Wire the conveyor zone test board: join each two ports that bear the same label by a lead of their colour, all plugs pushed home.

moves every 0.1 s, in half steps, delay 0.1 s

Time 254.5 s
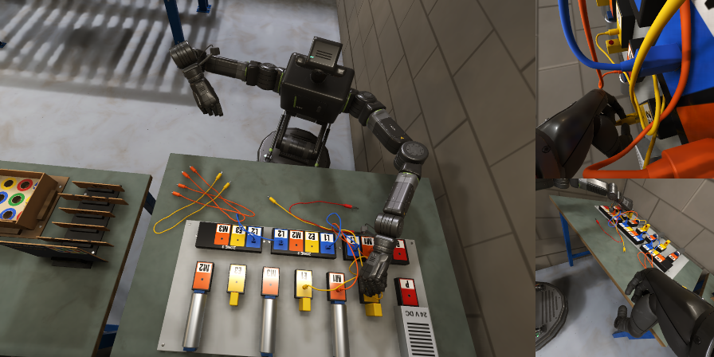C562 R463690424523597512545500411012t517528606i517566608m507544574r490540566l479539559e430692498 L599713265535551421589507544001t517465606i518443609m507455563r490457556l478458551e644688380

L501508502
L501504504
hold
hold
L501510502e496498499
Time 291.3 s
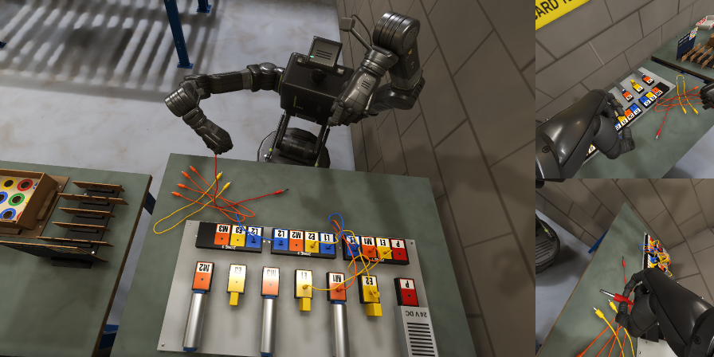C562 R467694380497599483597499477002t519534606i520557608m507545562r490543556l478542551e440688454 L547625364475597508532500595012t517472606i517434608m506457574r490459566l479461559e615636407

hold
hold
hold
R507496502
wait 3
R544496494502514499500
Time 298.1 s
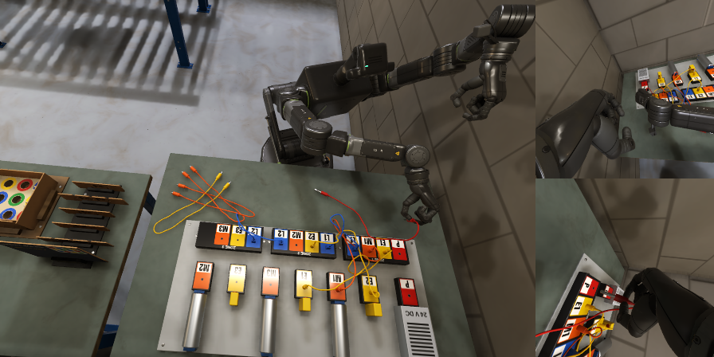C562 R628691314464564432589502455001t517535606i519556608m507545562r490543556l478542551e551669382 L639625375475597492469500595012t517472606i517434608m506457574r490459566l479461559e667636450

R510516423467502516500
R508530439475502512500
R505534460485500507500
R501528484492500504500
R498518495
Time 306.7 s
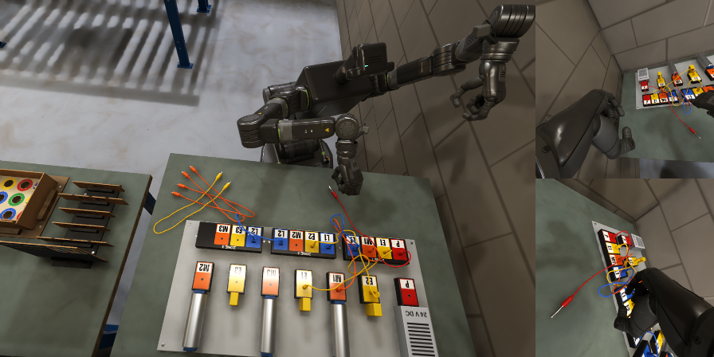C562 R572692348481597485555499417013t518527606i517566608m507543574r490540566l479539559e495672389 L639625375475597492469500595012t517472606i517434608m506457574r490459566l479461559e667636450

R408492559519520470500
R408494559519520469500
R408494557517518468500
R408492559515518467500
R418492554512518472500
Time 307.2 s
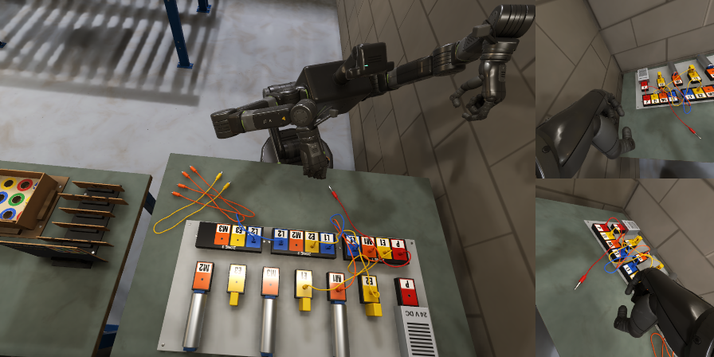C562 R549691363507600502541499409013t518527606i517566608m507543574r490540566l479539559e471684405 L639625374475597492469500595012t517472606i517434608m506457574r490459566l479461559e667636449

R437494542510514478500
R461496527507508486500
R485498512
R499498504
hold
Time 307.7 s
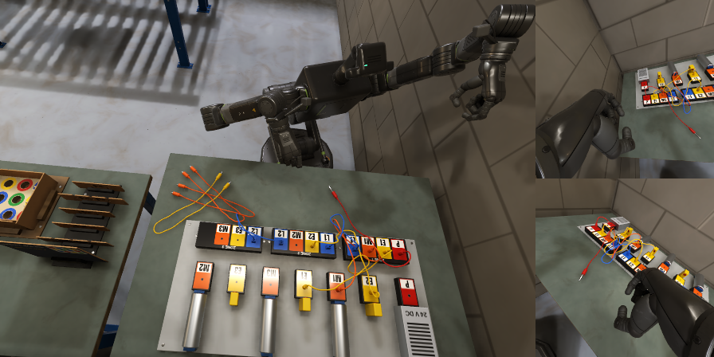C562 R535690372525596507531499405013t518527606i517566608m507543574r490540566l479539559e460693419 L639625375475597492469500595012t517472606i517434608m506457574r490459566l479461559e667636449

hold
hold
hold
hold
R504496501
hold
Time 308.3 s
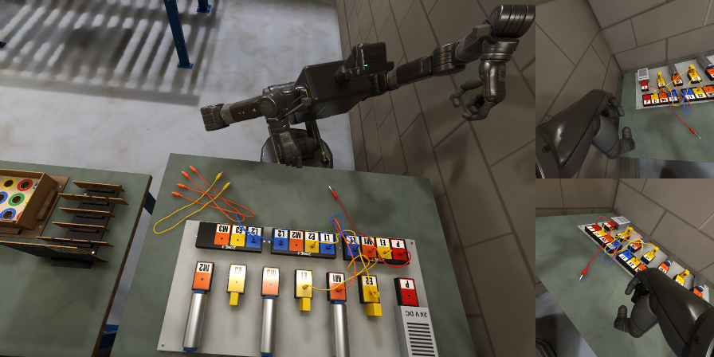C562 R535690372525597508531500405013t518527606i517566608m507543574r490540566l479539559e461693419 L639625374475597492469500595012t517472606i517434608m506457574r490459566l479461559e667636449

hold
hold
B501498496
B503493484
B507486468
R496500501 B510479452
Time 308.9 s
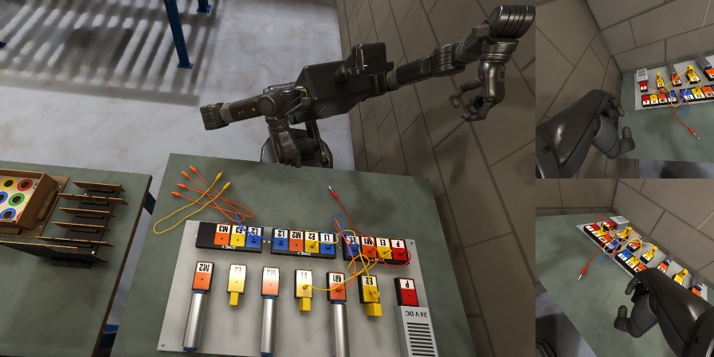C562 R533689373525597507530500404013t518527606i517566608m507543574r490540566l479539559e458693420 L637625373475596492470500596012t517472606i517434608m506457574r490459566l479461559e665636447

B512474441
B513471434
B514470431
B513472435
B512475441
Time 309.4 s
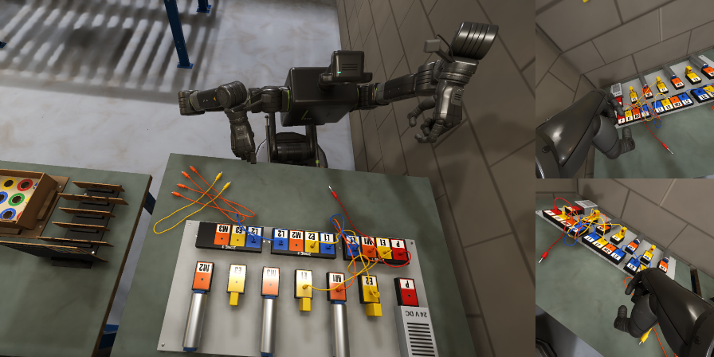C562 R495690375526597502508500400013t518527606i517566608m507543574r490540566l479539559e433693438 L596625353474597498492500600012t517472606i517434608m506457574r490459566l479461559e641636420

B509480454
B506487470
B503494487
hold
hold
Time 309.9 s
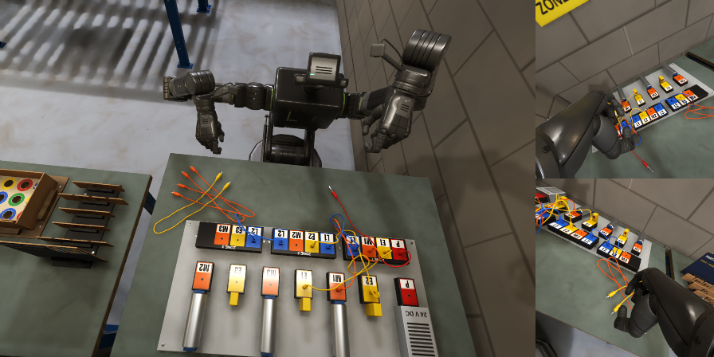C562 R469690382526596498493500400013t518527606i517566608m507543574r490540566l479539559e418693453 L566625346474597502507500600012t517472606i517434608m506457574r490459566l479461559e621636405

hold
hold
hold
hold
hold
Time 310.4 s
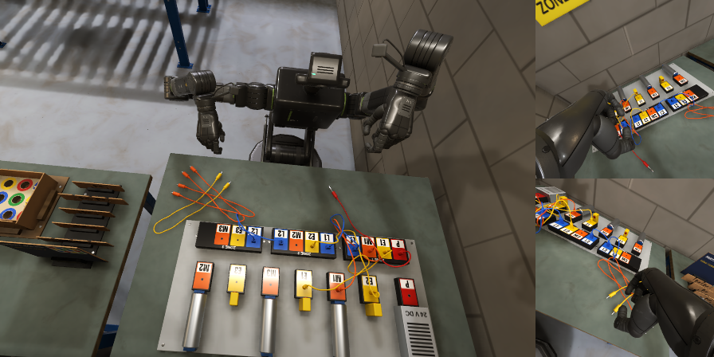C562 R470690382526597498493500400013t518527606i517566608m507543574r490540566l479539559e418693453 L567625346474597502507500600012t517472606i517434608m506457574r490459566l479461559e621636405

hold
hold
hold
L510538505500510502500
L518578507500520506500
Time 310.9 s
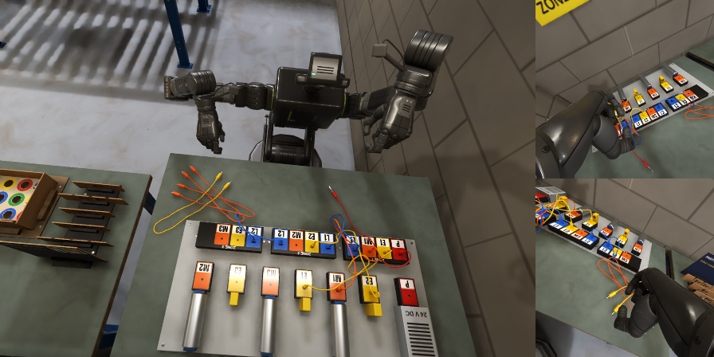C562 R470690382526597498493500400013t518527606i517566608m507543574r490540566l479539559e418693453 L567625346474597502507500600012t517472606i517434608m506457574r490459566l479461559e621636405

L528604507502528508500
L527606511503534510500e605576472
L523608513503536510500e595580479
L523608515503536510500e583582484
L523608513505536510500
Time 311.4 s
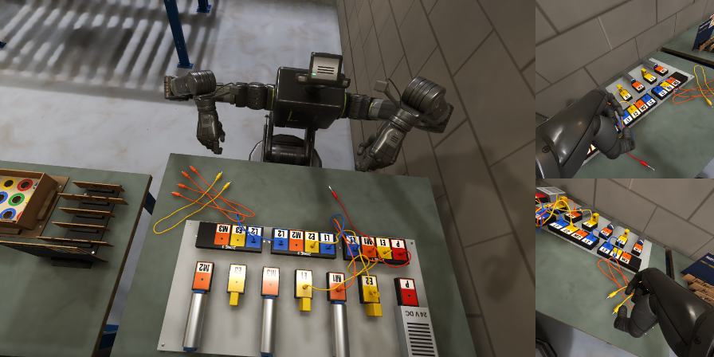C562 R470690382526597498493500400013t518527606i517566608m507543574r490540566l479539559e418693453 L572652348469594511534500594012t517472606i517434608m506457574r490459566l479461559e647653398

L524606509505536510500
L522606509504536508500
L522608509506536508500e546580498
L523606511506536508500e540574504
L523608511506536508500
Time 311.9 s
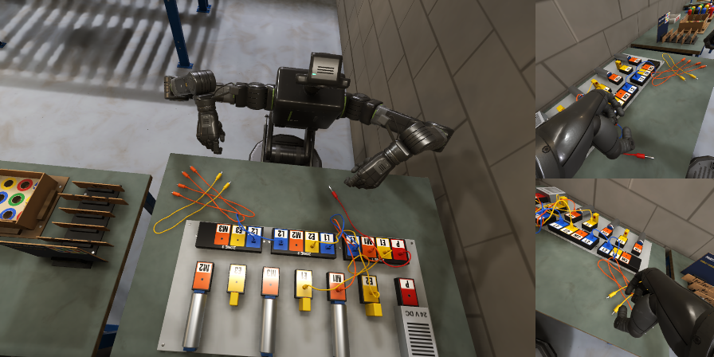C562 R470689382526597498493500400013t518527606i517566608m507543574r490540566l479539559e418693453 L577680351468591525562500578012t517472606i517434608m506457574r490459566l479461559e663675395

L521608509506536506500
L521608509506536506500
L519606509508536506500e512562499
L516606507508534506500e506556498
L512596505506528504500e500548496
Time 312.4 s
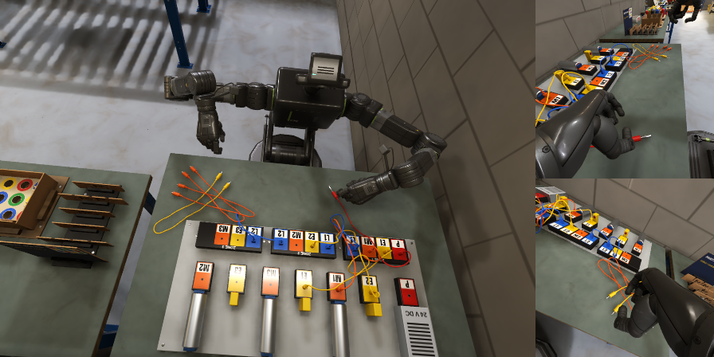C562 R470690382526597498493500400013t518527606i517566608m507543574r490540566l479539559e418693453 L583709353474588540584500555012t517472606i517434608m506457574r490459566l479461559e669693396

L508578504504518502500e500538498
L504550504502510502500
L502530502
L500510500
hold
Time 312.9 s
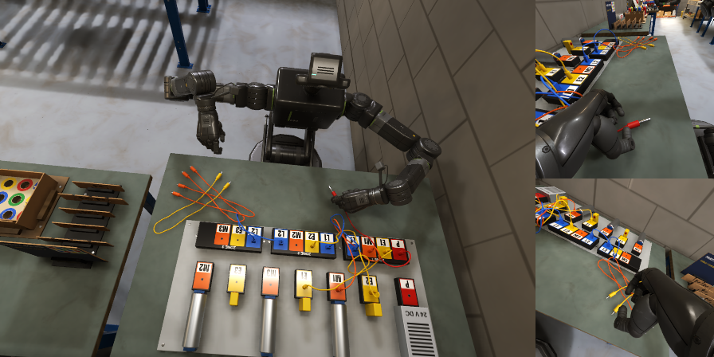C562 R470690382526597498493500400013t518527606i517566608m507543574r490540566l479539559e418693453 L584724354477586546590500544012t517472606i517434608m506457574r490460566l479461559e670702395

L500498502
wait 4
L504496502
hold
hold
hold
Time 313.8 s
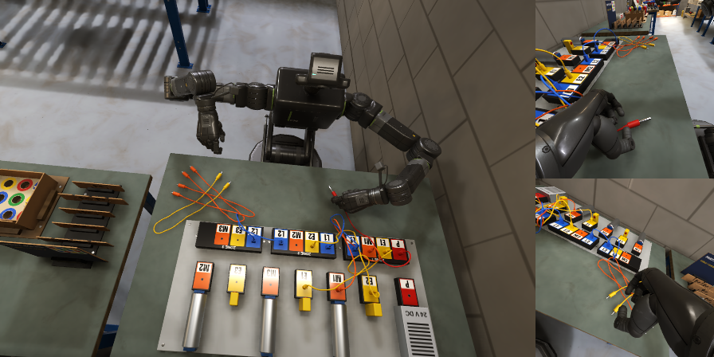C562 R470690382526597498493500400013t518527606i517566608m507543574r490540566l479539559e418693453 L584724354477586546590500545012t517472606i517434608m506457574r490460566l479461559e670702396

L498508508
L495518512
L493528514498498498500
L495532512
L498526508
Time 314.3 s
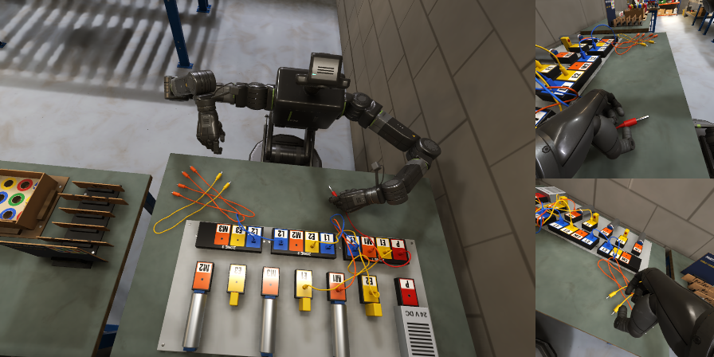C562 R470690382526597498493500400013t518527606i517566608m507543574r490540566l479539559e418693453 L583728356477586545589500545012t517472606i517434608m506457574r490460566l479461559e671704396

L500514504
L500504500
hold
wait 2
Lt501495500i501505500
hold
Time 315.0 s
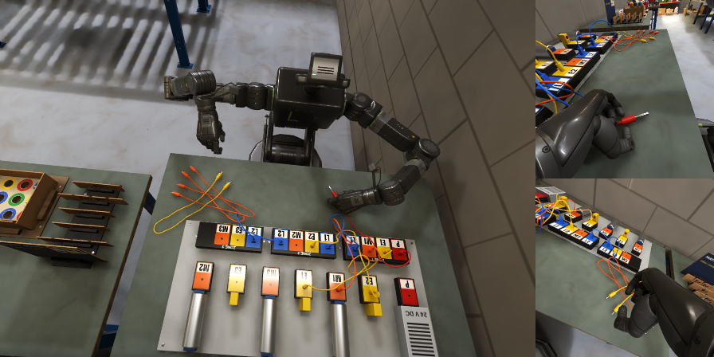C562 R470690382526597498493500400013t518527606i517566608m507543574r490540566l479539559e418693453 L583732356477587545589500545012t517472606i517434608m506457574r490460566l479461559e671705397

Lt500496500i501505500
Li501505500
Li500505500
Lt500498500i500505500
Lt501497498i501505497
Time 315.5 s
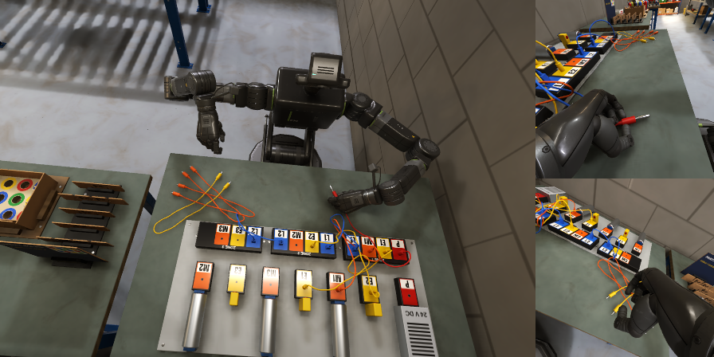C562 R470690382526597498493500400013t518527606i517566608m507543574r490540566l479539559e418693453 L583732356477587545589500545003t517467606i519441609m506457574r490460566l479461559e671705397

Lt502487493i503514491m500500498r500500498l500499498
Lt503479487i505520485m500500497r500500497l500500497
Lt503477485i505521484m500500497l501500497
L502480500t503476485i505522484m500500497r500500497l501499497
L506446496m500500497r500500497l501499497
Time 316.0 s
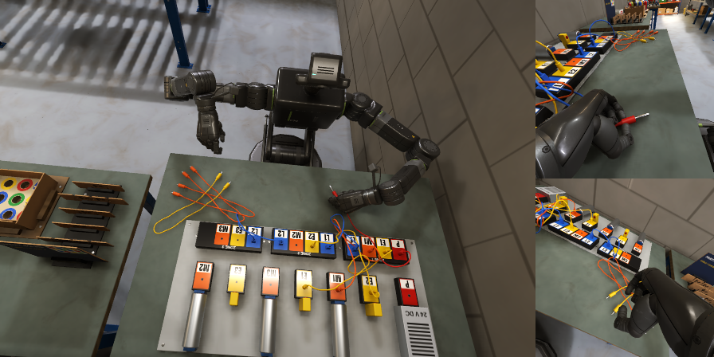C562 R470690382526597498493500400013t518527606i517566608m507543574r490540566l479539559e418693453 L583732356477587545589500545001t518466606i519443607m507457571r490460563l479461557e671705397

L507428490t502481488i505519487m500500497e489468489
L511434483t501484490i503517489m500500497r500499497l500500498e489468491
L509458485i504517489m500500497l500500498
L506478494m500500497r500499497l500500498
hold
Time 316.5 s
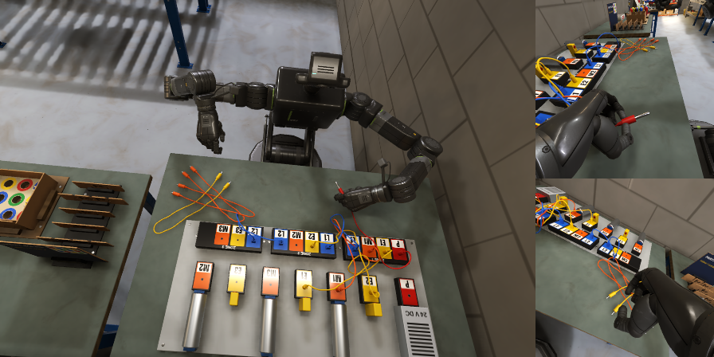C562 R470689382526597498493500400013t518527606i517566608m507543574r490540566l479539559e418693453 L585718353477587545589500545000t518465606i519443608m507457566r490459559l479460553e669699395

Lm500499498r500499498l500499499
hold
Lt502483490i504518488
hold
Lt502482489i504518487m500499499r500499499l500499499
hold
L504480496492498496500
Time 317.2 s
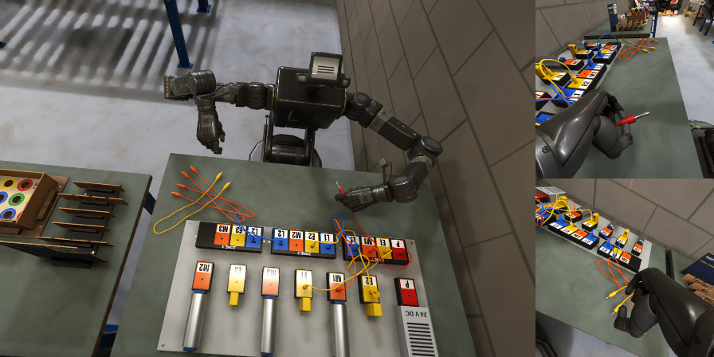C562 R470690382526597498493500400013t518527606i517566608m507543574r490540566l479539559e418693453 L585718353477587545589500545001t518465606i519443608m507455563r490457556l478459551e669699395

L507446488479498489500
L513416477469496484500
L518408469465496480500
L524416457465496480500
L531430444465496480500t502481488i504519486e478448491
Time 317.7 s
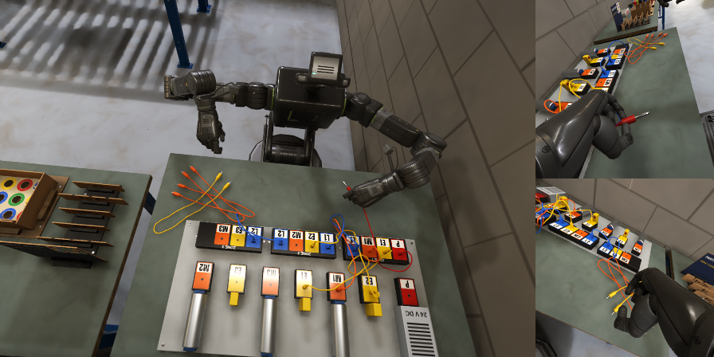C562 R470689382526597498493500400013t518527606i517566608m507543574r490540566l479539559e418693453 L588702346488596524588499548001t518465606i519443608m507455563r490457556l478458550e667691394

L536446432465496480500e478458491
L542462426467496480500t502480487i504520485e480466493
L544478422467498480500t502478485i505522483
L546490419465498480500t503477485
L544496418465496478500
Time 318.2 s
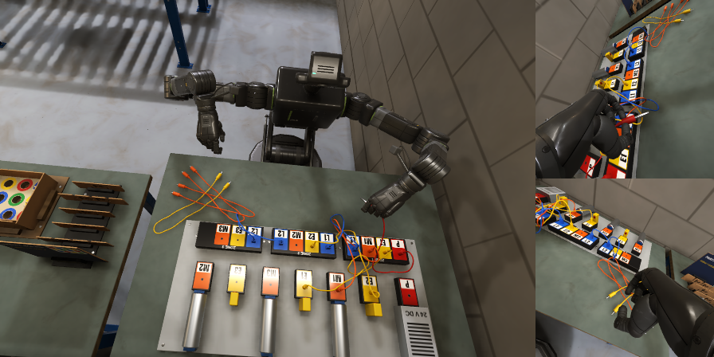C562 R470690382526597498493500400013t518527606i517566608m507543574r490540566l479539559e418692453 L599692326505600495586498551001t518465606i519443608m507455563r490457556l478458550e661681392

L546498415465496478500
L544498416465496478500
L544500418465496478500
L546498417465498478500e490500493
L544498418465498478500e490502493
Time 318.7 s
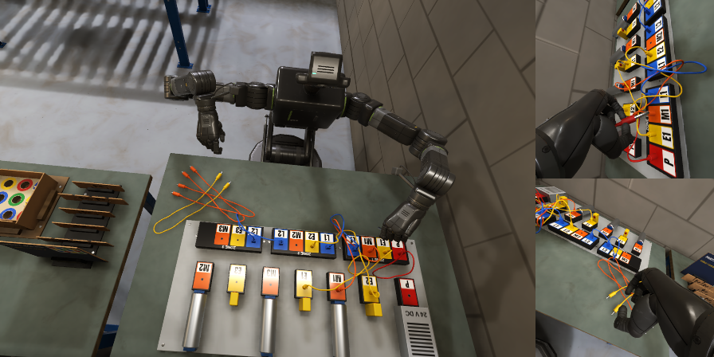C562 R470690382526597498493500400013t518527606i517566608m507543574r490540566l479539559e418693453 L611692303525591466584497554001t518465606i519443608m507455563r490457556l478458550e658680389

L544498418465496478500e485504487
L544500418467496478500e483508487
L544498420467498478500
L544502418467498478500
L544506416465498478500
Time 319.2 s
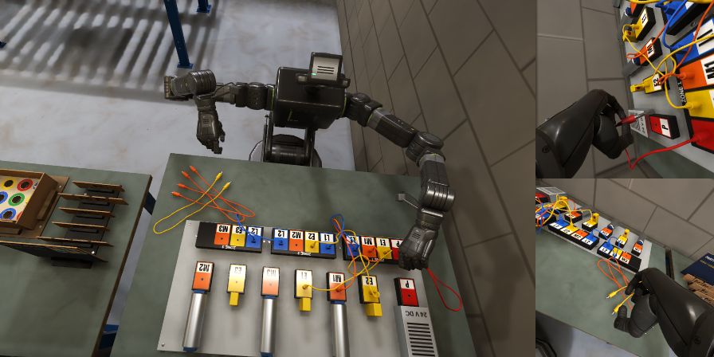C562 R470689382526597498493500400013t518527606i517566608m507543574r490540566l479539559e418693453 L623690280542570443582497557001t518465606i519443608m507455563r490457556l478458550e654681386

L544514418467498476500
L538522428471498480500
L527534448479498485500
L516536471488500493500
L507526490
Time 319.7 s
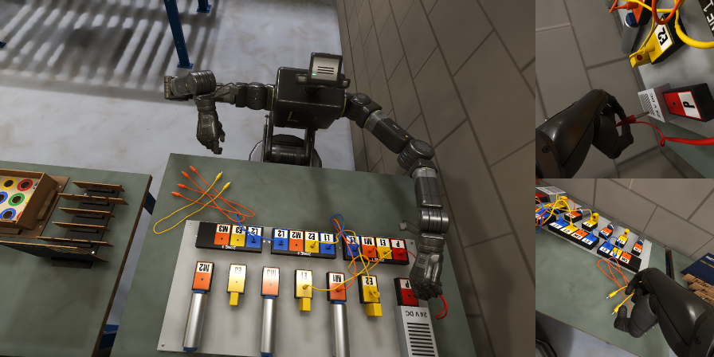C562 R470690382526597498493500400013t518527606i517566608m507543574r490540566l479539559e418693453 L632695262554548430580496559001t518465606i519443608m507455563r490457556l478458550e648687381

L504512500498500500500
L500504502
hold
hold
hold
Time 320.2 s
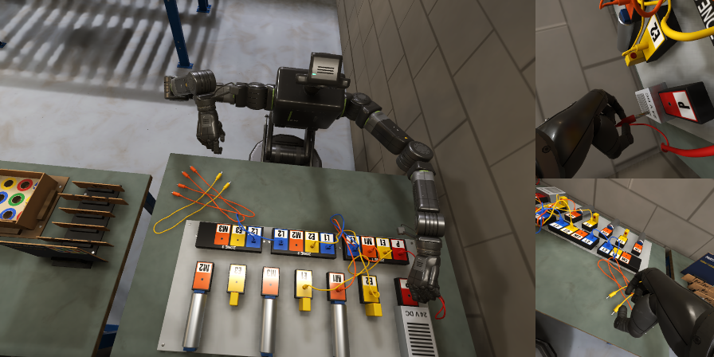C562 R470690382526597498493500400013t518527606i517566608m507543574r490540566l479539559e418693453 L633698261554547430580497559001t518465606i519443608m507455563r490457556l478458550e648689381

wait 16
Lt502478485i506523482
hold
L500500504
L502522504
L502546504e510516503
L504552502
L502538504
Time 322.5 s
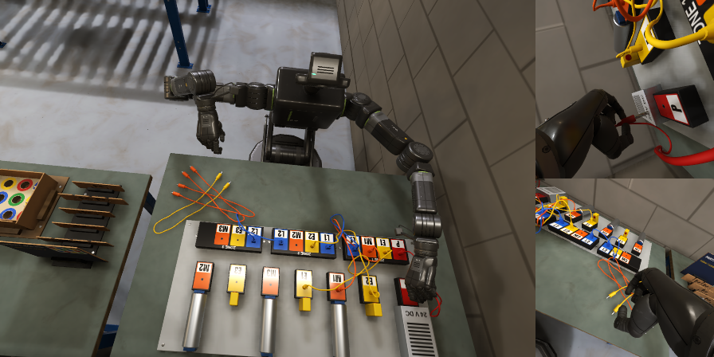C562 R470690382526597498493500400013t518527606i517566608m507543574r490540566l479539559e418693453 L633703261554547430580497559001t518465606i519444608m507455563r490457556l478458550e650691381

L502524504
L500514502
L500508502
L500508502
hold
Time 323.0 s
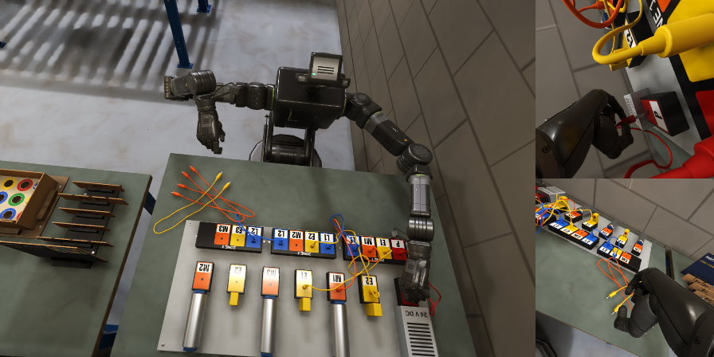C562 R470690382526597498493500400013t518527606i517566608m507543574r490540566l479539559e418693453 L633710261554547430580497559001t518465606i519444608m507455563r490457556l478458550e651694382

hold
hold
L500498504
hold
hold
hold
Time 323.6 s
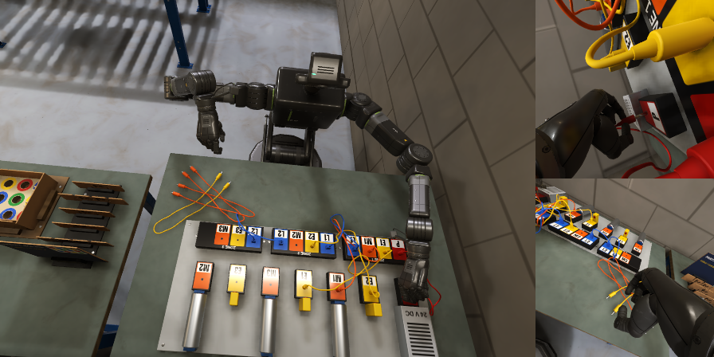C562 R470690382526597498493500400013t518527606i517566608m507543574r490540566l479539559e418693453 L633711261554547430580497559001t518465606i519444608m507455563r490457556l478458550e651694382

L500500508
L501504514
L501514512
L502522508
L502526504
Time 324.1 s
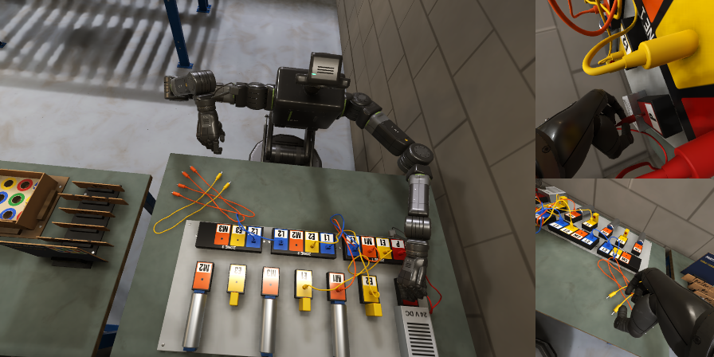C562 R470690382526597498493500400013t518527606i517566608m507543574r490540566l479539559e418693453 L633712263554546429580497559001t519465606i518443608m507455563r490457556l478458550e653695383

L502532504
L502536502
L504538504
L504538502
hold
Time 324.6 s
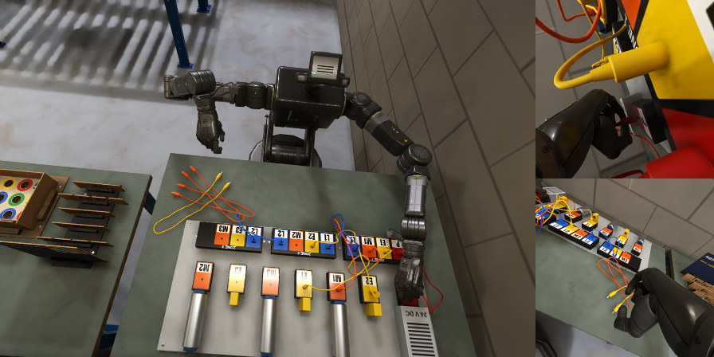C562 R470690383526597498493500400013t518527606i517566608m507543574r490540566l479539559e418693453 L632716263553546429581498559001t516464606i518443609m507455563r490457556l478458550e654698383

hold
hold
hold
L502506504500500500500t504479486i505522483
L502498504t503483490i504518487
L500492502t503487493i503515490
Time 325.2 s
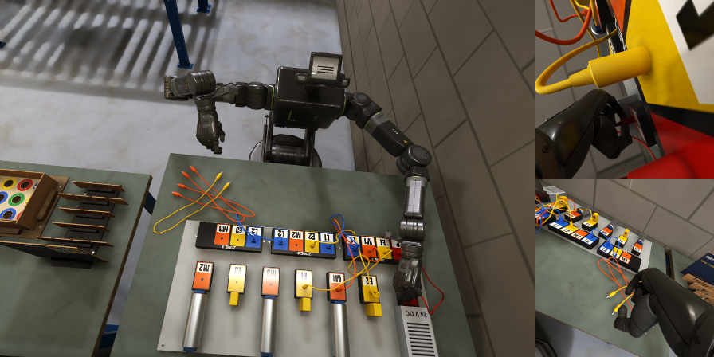C562 R470690382526597498493500400013t518527606i517566608m507543574r490540566l479539559e418693453 L632718263553546429581499559001t516465606i518443609m507455563r490457556l478458550e654699383

L500488502t502490494i503512492
Lt501491495i502511493
L502490504t500492496i502509495
Lt500493496i502508495
Lt500494497i502508496
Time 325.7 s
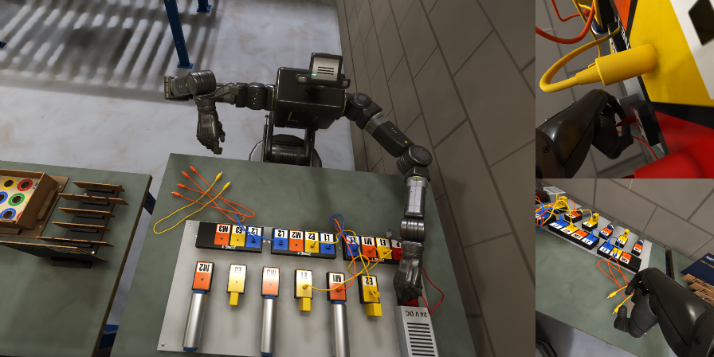C562 R470690382526597498493500400013t518527606i517566608m507543574r490540566l479539559e418693453 L632717263553546429581498559001t518466606i519443609m507455563r490457556l478458550e654698383

Li501507496
hold
Lt499495497
L500496504t499497499i500504498
Lt500499500i501500500
Lt500501500i501499500
L500498502t500502500i501498500
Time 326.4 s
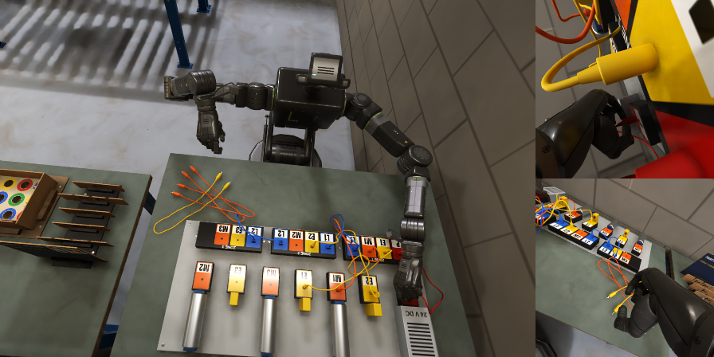C562 R470689382526597498493500400013t518527606i517566608m507543574r490540566l479539559e418693453 L632717263553546429581498559003t519466607i519442609m507455563r490457556l478458550e654698383

L491486515t500503500
L472458538t500503500i500498500e517478513
L466424548t499506500i498492499m500501504r500502504l500501503e517462515
L472400540t499503500i498493499m500502507r500501504e502454508
L487404523m500502507r500502507l501502506e492458502
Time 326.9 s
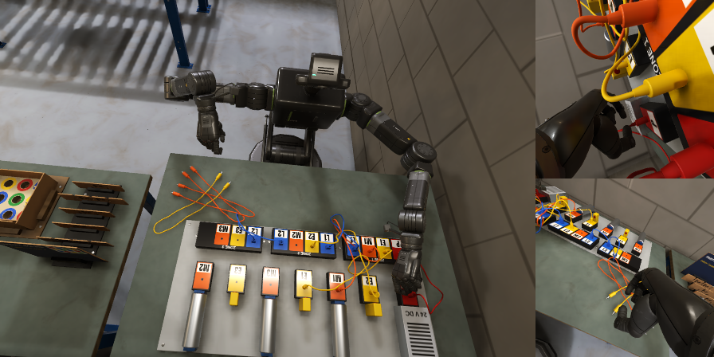C562 R470690382526597498493500400013t518527606i517566608m507543574r490540566l479539559e418693453 L628708268553546429581498559009t519471607i519438609m507455563r490458557l478459551e657694385

L495424510i499499500m500500506l500501503
L500452502m500500505r500501505
L500474502r500500502l500500502
Lr500500502
hold
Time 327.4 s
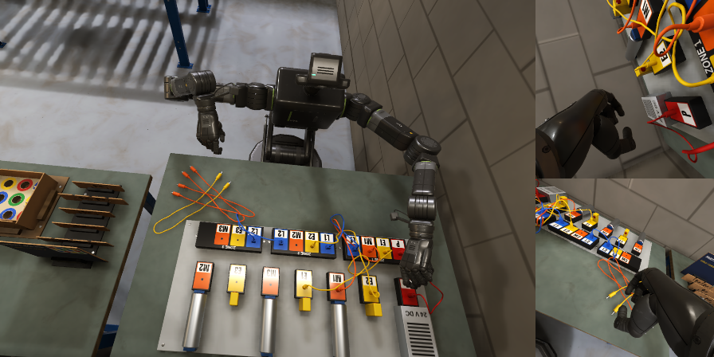C562 R470690382526597498493500400013t518527606i517566608m507543574r490540566l479539559e418693453 L626691271553546429581498559012t518473607i517433608m507457573r490460565l478460556e655686385

Ll500500502
hold
Ll501500501 B501494497
B502483491
B503471485
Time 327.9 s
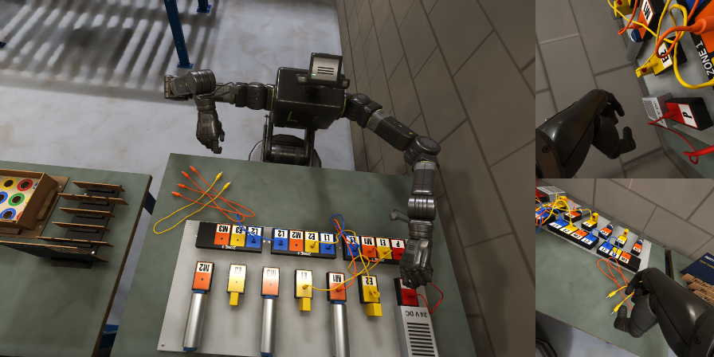C562 R469689383525597498493500400013t518527606i517566608m507543574r490540566l479539559e417693453 L624692271552546429581499559012t518472607i517433608m507457574r490460566l479460559e654686385

B505461480
B506451475
B506443471
B506437468
B507435467
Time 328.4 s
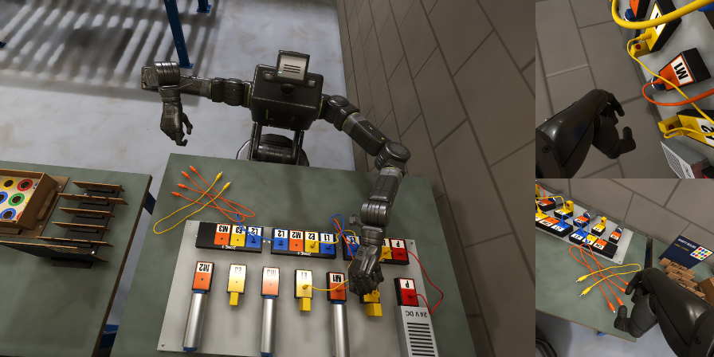C562 R435690390525597496484500401013t518527606i517566608m507543574r490540566l479539559e393693464 L580692265546546424586498551012t518472607i517433608m507457574r490460566l479460559e624686377

B507435467
B507436467
B506441469
B506447473
B505454477
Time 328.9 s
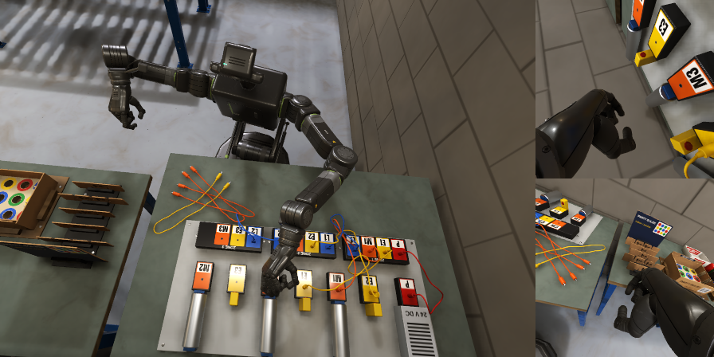C562 R390690405525597492472500404013t518527606i517566608m507543574r490540566l479539559e358693484 L518691263537546419591498541012t518472607i517433608m507457574r490460566l479460559e576686369

B504464481
B503474486
B502486493
hold
hold
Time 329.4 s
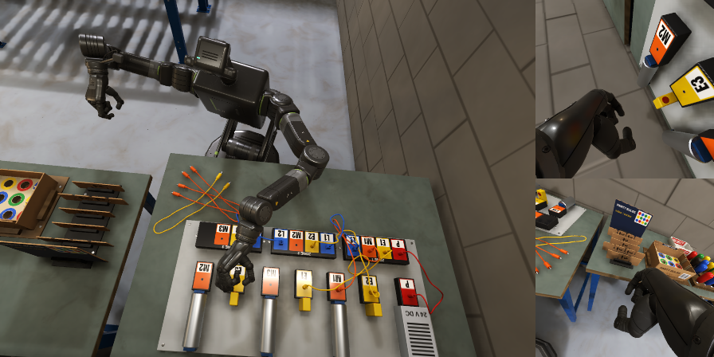C562 R371690413525596491467500406013t518527606i517566608m507543574r490540566l479539559e340693495 L492691265533546417593498536012t518472607i517433608m507457574r490460566l479460559e551686368

hold
hold
hold
hold
L503498501
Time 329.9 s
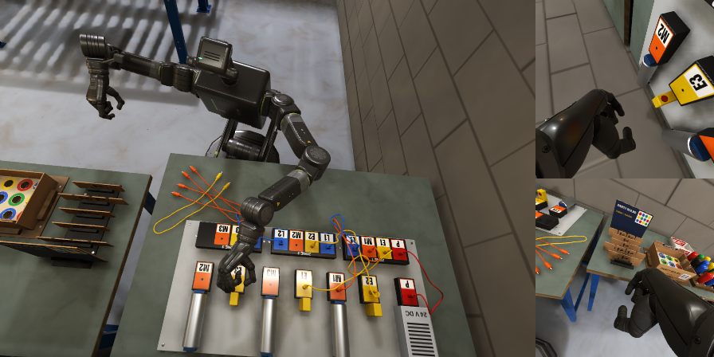C562 R372690413524597491467500405013t518527606i517566608m507543574r490540566l479539559e341693495 L493691265533546418593498536012t518472607i517433608m507457574r490460566l479460559e551686367

hold
hold
hold
L494498534509506503500
L488500565521512508500
L487496580528518510500
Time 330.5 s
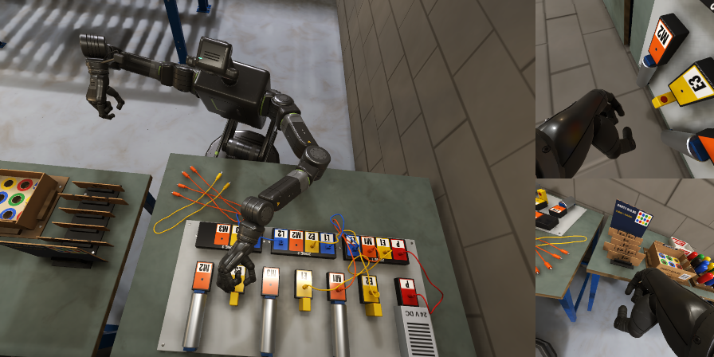C562 R372690413524597491467500405013t518527606i517566608m507543574r490540566l479539559e341693495 L492692267531548418594498534012t518472607i517433608m507457574r490460566l479460559e552686368

L487498576533518510500
L487500574535520510500
L484502573534520508500
L485500570534520508500
L485500570535520505500e501488504
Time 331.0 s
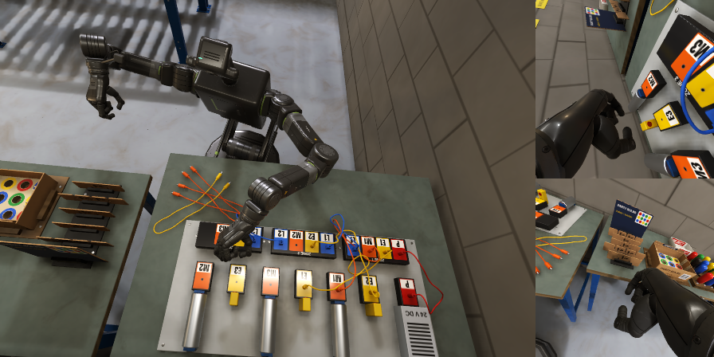C562 R372690413524597491467500405013t518527606i517566608m507543574r490540566l479539559e341693495 L488693287514571431598498518012t518472607i517433608m507457574r490460566l479460559e558685370

L486500572537520503500e496490501
L484500573535518503500e493494498
L484500573537520503500e491500497
L484500573536520501500e485498494
L486502572535520499500e483494493
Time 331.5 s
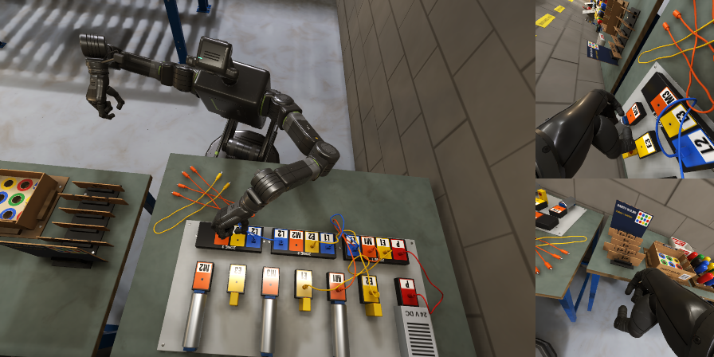C562 R372690413524597491467500405013t518527606i517566608m507543574r490540566l479539559e341693495 L483694306501589454600499500012t518472607i517433608m507457574r490460566l479460559e558684371

L484500573535520497500
L486502572535520497500
L483504571534520495500
L485510570535518492500
L483514571535518492500
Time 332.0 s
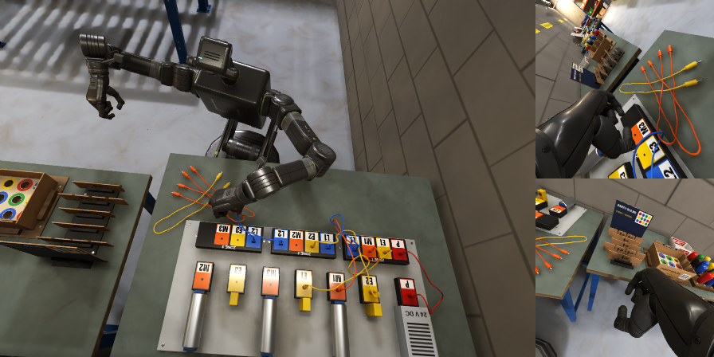C562 R372690413524597491467500405013t518527606i517566608m507543574r490540566l479539559e341693495 L478696325498599484598499482012t518472607i517433608m507457574r490460566l479460559e554683369

L485520570535520492500
L486524566533520491500
L487532563532520489500e478514490
L486538559532520487500
L487544557532520487500
